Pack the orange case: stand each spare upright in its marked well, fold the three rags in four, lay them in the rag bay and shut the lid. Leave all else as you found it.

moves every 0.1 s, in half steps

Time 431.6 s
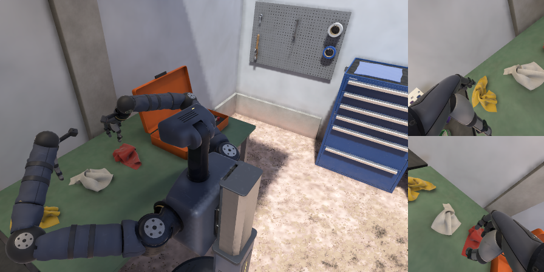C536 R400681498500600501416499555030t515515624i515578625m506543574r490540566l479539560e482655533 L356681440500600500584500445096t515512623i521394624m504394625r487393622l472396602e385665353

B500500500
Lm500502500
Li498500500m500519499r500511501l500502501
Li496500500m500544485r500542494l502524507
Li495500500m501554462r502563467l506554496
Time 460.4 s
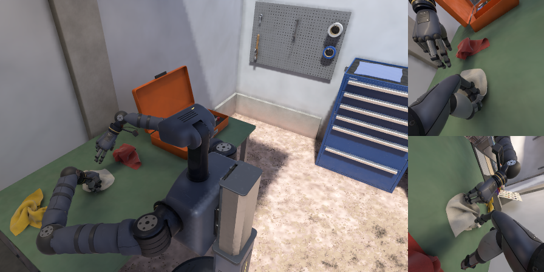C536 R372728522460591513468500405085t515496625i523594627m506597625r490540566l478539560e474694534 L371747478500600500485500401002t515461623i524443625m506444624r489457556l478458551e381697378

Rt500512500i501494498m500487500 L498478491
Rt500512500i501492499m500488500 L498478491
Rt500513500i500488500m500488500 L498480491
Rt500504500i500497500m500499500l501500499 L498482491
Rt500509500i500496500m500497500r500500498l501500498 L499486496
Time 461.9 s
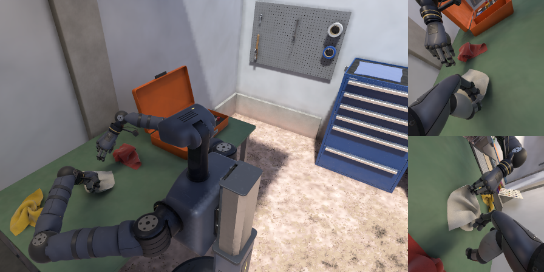C536 R374727521464592514464500407050t515515624i524579625m506580625r490540566l479539560e474693534 L374739469500600500485500401002t515461623i524443625m506444624r489457556l478458551e381694369

R512498493495510491500 L527486456499498498500
R517498492494512489500 L530490457499496498500e505484454
R518496491494512489500 L534492459500492500500e507488454
R518496491494512489500 L535494460500488500500e509492453
R518496491494514489500 L537500459499486498500
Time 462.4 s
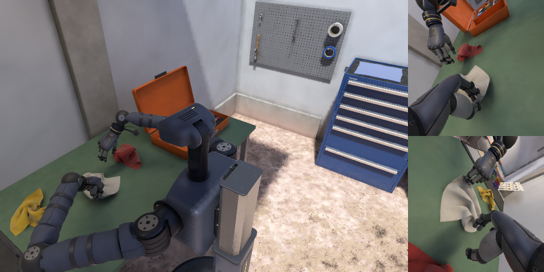C536 R379727519474596513454499411050t515515624i524579625m506580625r490540566l479539560e476692536 L383736458500600500492500400002t515461623i524443625m506444624r489457556l478458551e382691356

R515500491494512489500 L535500460499486498500
R512496493495510491500 L535500460500486500500
R511498494497508492500 L536500462500486500500
R510498497497508492500 L536500462499486498500
R509498495498506494500 L532500466499488498500
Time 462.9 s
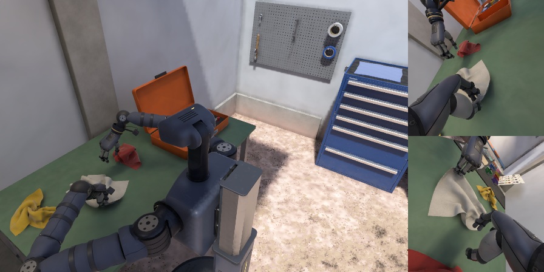C536 R382727517483598511446500416050t515515624i524579625m506580625r490540566l479539560e478691537 L392736448500600500506500400002t515461623i524443625m506443624r489457556l478458551e386691345

R508498497498504497500 L526500472500490500500
R506500498498504497500 L520498480500492500500
L513498487
L505500494500498500500
hold
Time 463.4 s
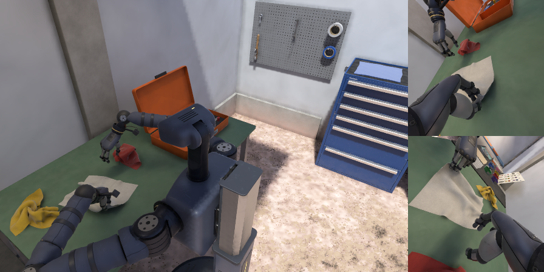C536 R383727517485598510444500417050t515515624i524579625m506580625r490540566l479539560e479691538 L396736444500600500511500401002t515461623i524443625m506443624r489457556l478458551e388691340

hold
hold
R505500494499504498500t500501500i500499500
R512502486498508497500t500506500i500497500m500497500r500500499l500500499
R522506476498512497500t500503500r499500500l501500500 L502500499
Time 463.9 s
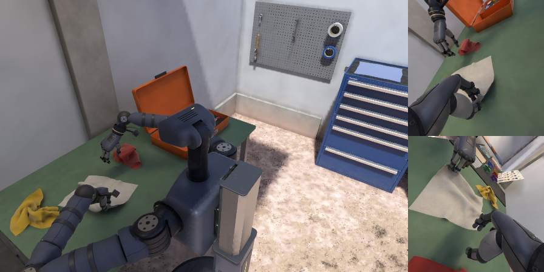C536 R385727515487599510441500419045t515518624i524577625m506578625r490540566l479539559e480691538 L396736444500600500511500401002t515461623i524443625m506443624r489457556l478458551e388691340

R530508467495516496500t500504500r499500500l501500500e529500518
R538512458494522495500t500510498i500494499m500495499r500500498l500500498e537494522
R544512449492528493500t500502500i500498500m500499500r501500500l499500500e539498521
R549514442491530492500t500497500i500501500l500500501e537498519
R550516441491530492500e533500517 Le501494502
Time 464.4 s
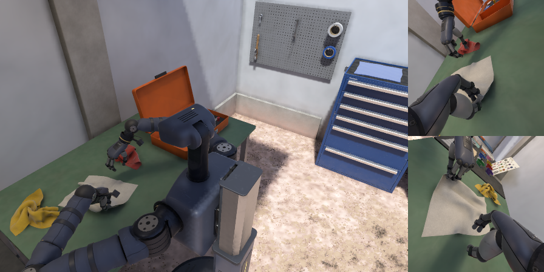C536 R395730503494600506426499433038t515522624i524574625m506575625r490540565l478539559e489691543 L396737444500600500511500401002t515461623i524443625m506443624r489457556l478458551e388691340

R549514442491532492500i500501500e527498512
R547516443490530493500e523498510
R545526453494524495500t500499500
R536536462495516496500
R529542475
